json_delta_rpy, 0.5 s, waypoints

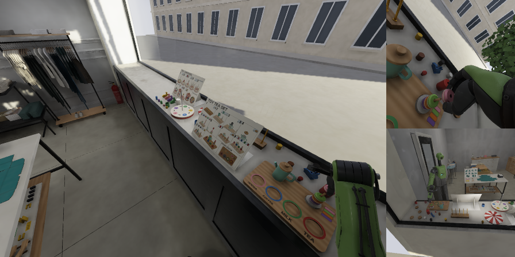R 553 -414 151, -11 -26 -96, 88 -48 3, 31, tips 16 23 124, 24 69 125, 7 70 125, -10 43 56. Base. Camera 130 29 672, 73 26 -63, 34 -94 0

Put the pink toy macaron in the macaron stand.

{"arm": {"position": {"x": 0.1, "y": -0.4, "z": -5.8}, "rotation": {"roll": 0.0, "pitch": 0.0, "yaw": 0.5}, "grip": 0.17, "thumb": {"thumb_x": 0.9, "thumb_y": 12.0, "thumb_z": -2.8}, "index": {"index_x": -1.1, "index_y": -5.3, "index_z": -0.8}, "middle": {"middle_x": 0.0, "middle_y": -5.7, "middle_z": -1.7}, "ring": {"ring_x": 0.0, "ring_y": 0.1, "ring_z": 0.0}}}
